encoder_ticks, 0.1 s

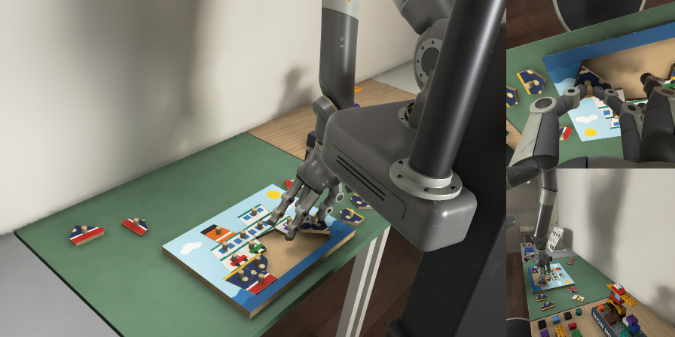R joints 4 58 2 137 10 -17 -99, 347 -9 60, 0 0 -100, -8 100 0, 7, tips 0 -18 175, 30 95 176, 0 12 177, -30 104 173. Torso joints 948. Base. Camera -436 630 782, 74 -43 -52, -45 -89 9
2094,2704,2069,3607,2165,1852,920,7,0,-18,175,30,95,176,0,12,177,-30,104,173,948,0,0,2048

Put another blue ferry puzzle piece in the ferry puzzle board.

2091,2713,2067,3600,2158,1850,915,0,0,-10,172,30,95,176,0,-1,172,-30,108,170,948,0,0,2048
